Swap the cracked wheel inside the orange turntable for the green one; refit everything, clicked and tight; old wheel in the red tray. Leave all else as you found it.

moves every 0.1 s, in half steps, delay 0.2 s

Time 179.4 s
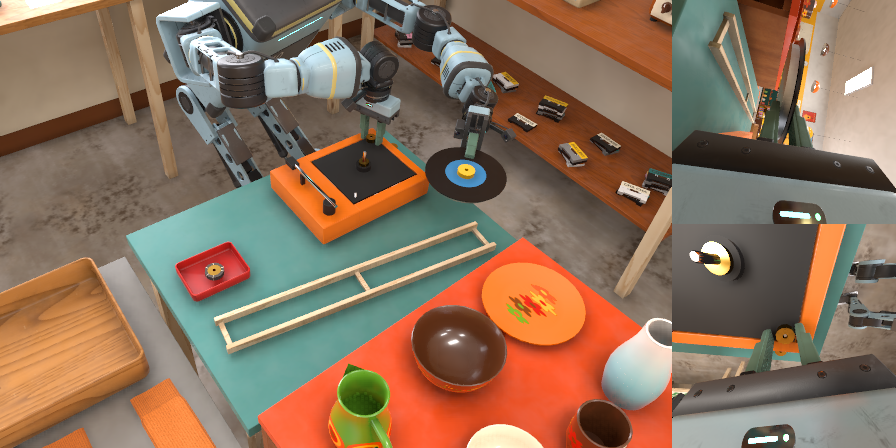C546 R525747554499600500419499559031e455687526 L577731517473502404499400499013e569720643

R500500500498392500500
R500498502500390500500
R500500502500388500500
R500500500500390500500
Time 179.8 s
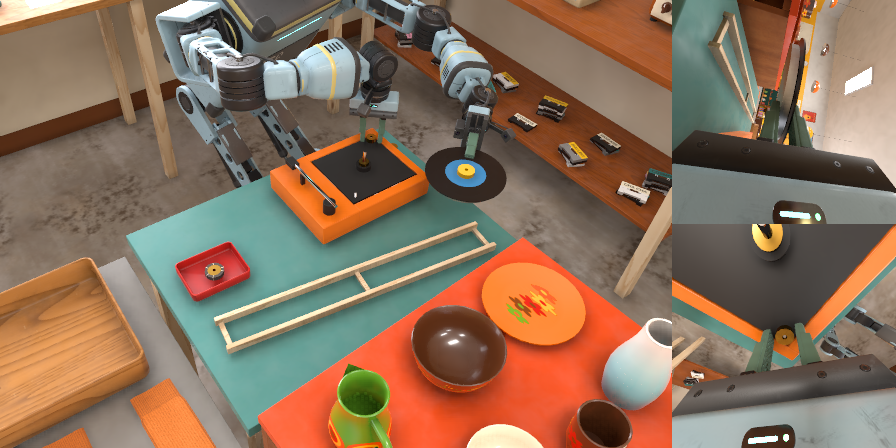C546 R525747554500600499400500502031e454689526 L577731517473502404499400499013e569720643

R500500500500390500500e500508498
R500498500500388498500
R500498502500388498500
R500500502500390500500
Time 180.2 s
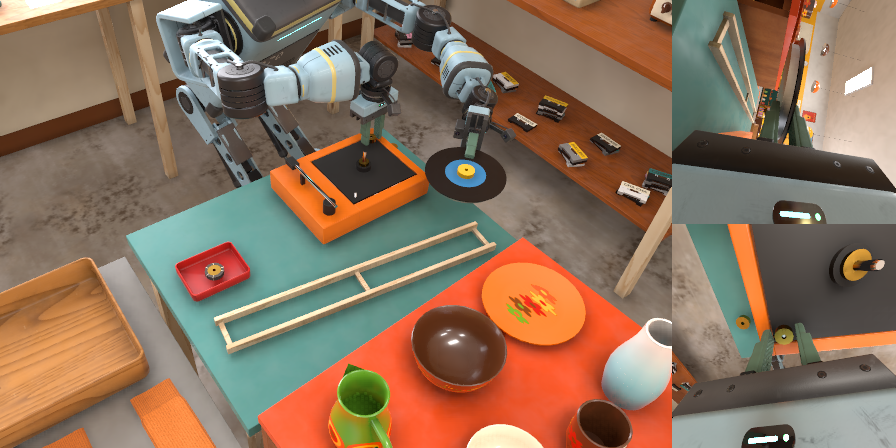C546 R525747554500600500439500420031e455693525 L577731517473502404499400499013e569720643

R500500500498388500500
R500500500500390500500e498504498
R498500502500390500500
R500500502500388500500
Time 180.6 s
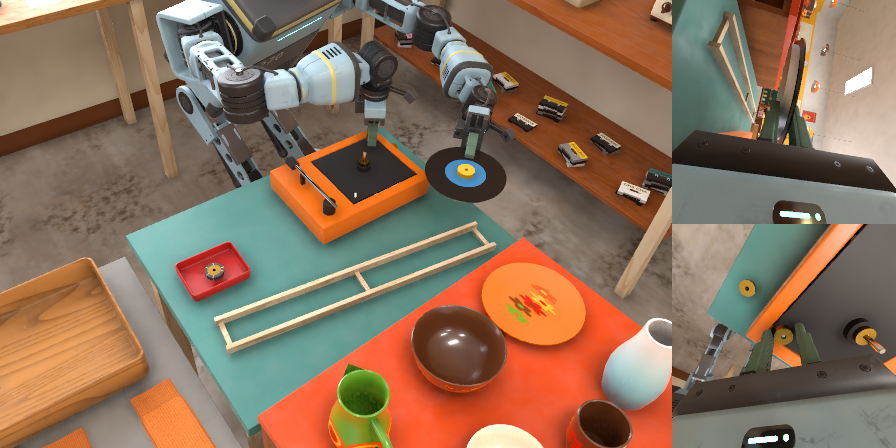C546 R525747555500600500509500400031e455695524 L577731517473502404499400499013e569720643

R500500500500388500500
R500500500500390498500
R498500500500390498500
R498498500500390500500e502506500
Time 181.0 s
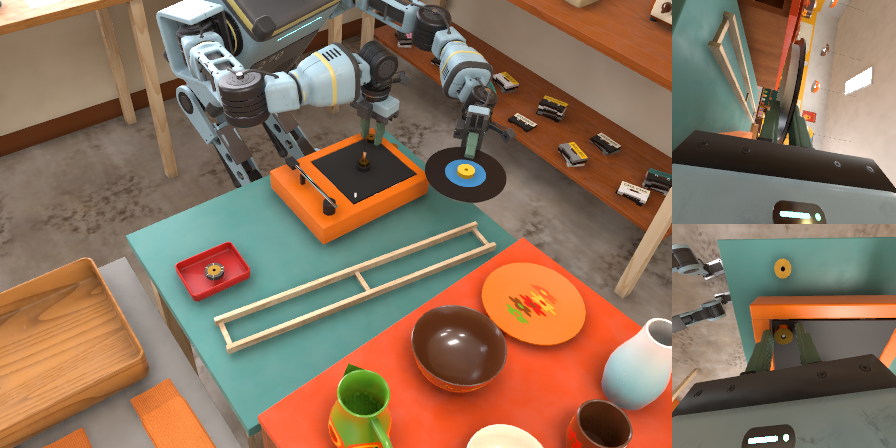C546 R525746555500600500586500449031e455698524 L577731517473502404499400499013e569720643

R500500502500390500500
R500500502500388500500
R500500500500388500500e504504502
R500500500500390500500
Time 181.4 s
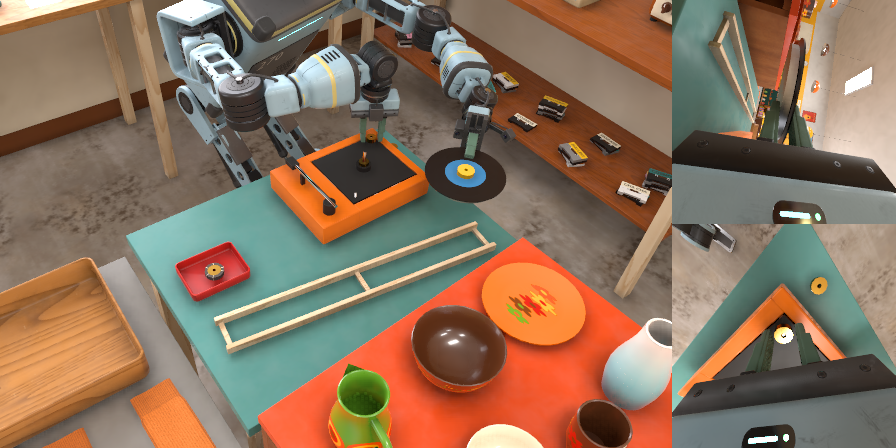C546 R525747555500600501598500519031e455699524 L577731517473502404499400499013e569720643

R500500502500390498500
R500500500500390498500
R500498500498388500500
R498500500498408500500e500500500
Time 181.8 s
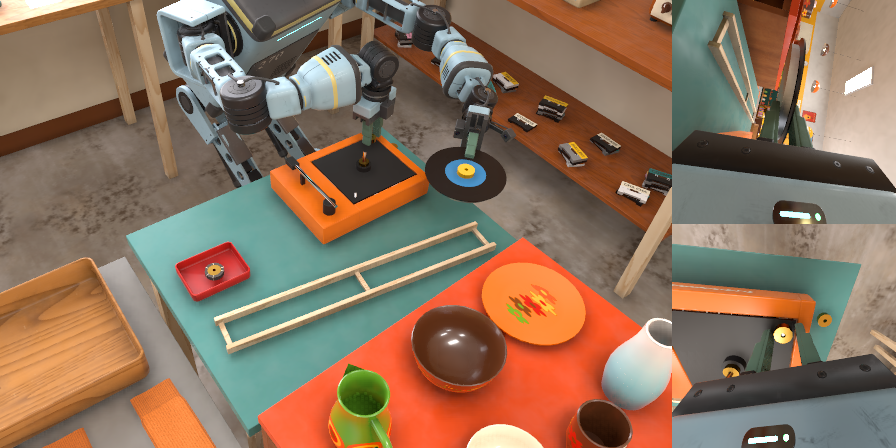C546 R525747555500600501542499591031e456702524 L577731517473502404499400499013e569720643

R498500502500450500500
hold
hold
R500500500500500500469
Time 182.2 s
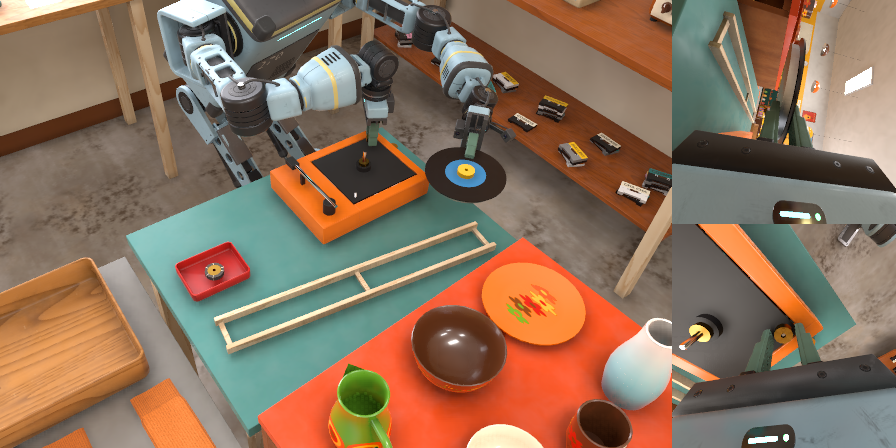C546 R525747555499600500491500600031e456702524 L577731517473502404499400499013e569720643

hold
hold
hold
hold
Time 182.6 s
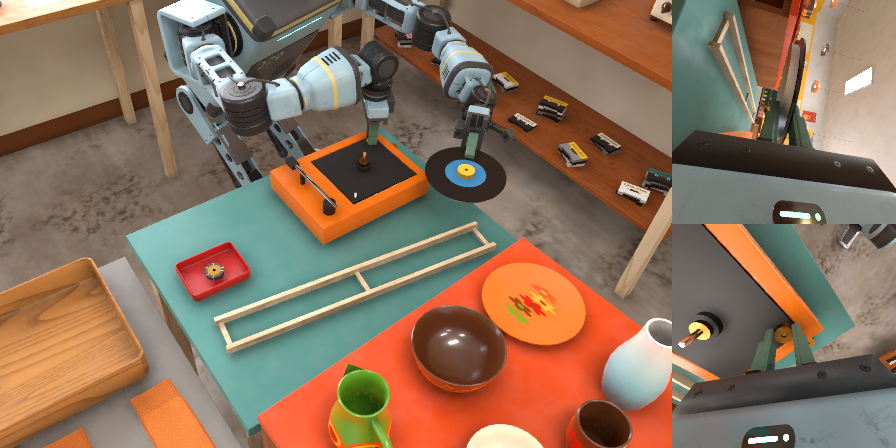C546 R525747555499600500490500599023e456702524 L577731517473502404499400499013e569720643

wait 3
R500500502500546500500
R500500502500594500500
R500500502500610500500
R500500502500610500500e498488500
R500500502500612500500
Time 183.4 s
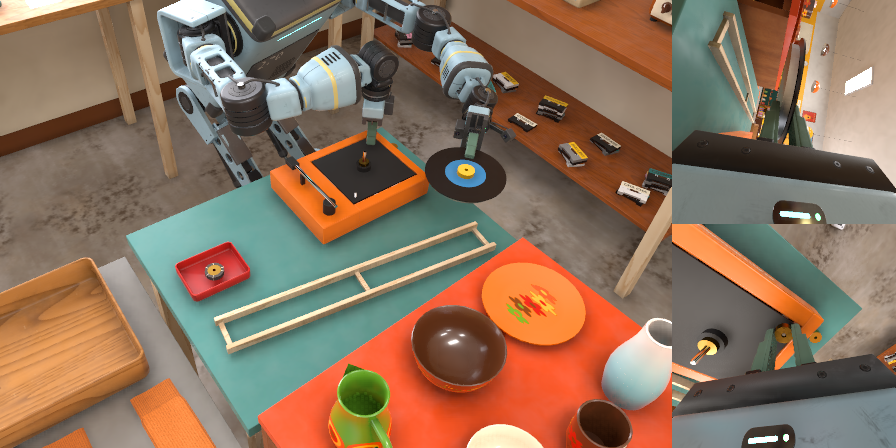C546 R525747555499600500524500597022e456702524 L577731517473502404499400499013e569720643

R500500502500612500500
R500500502502610500500
R500500502502612500500e498490500
R500500502500612500500
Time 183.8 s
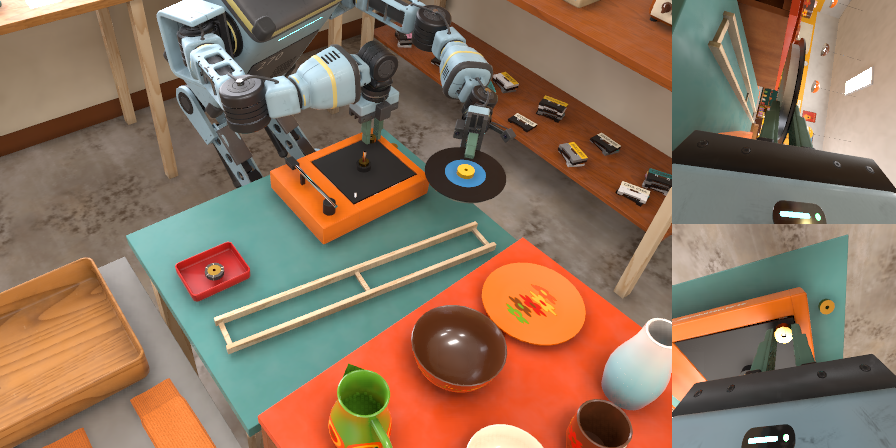C546 R525747555500600500588500548022e456700524 L577731517473502404499400499013e569720643

R502500504500610500500
R502500504502612500500
R502500502502610500500e496486502
R502500502502610500500
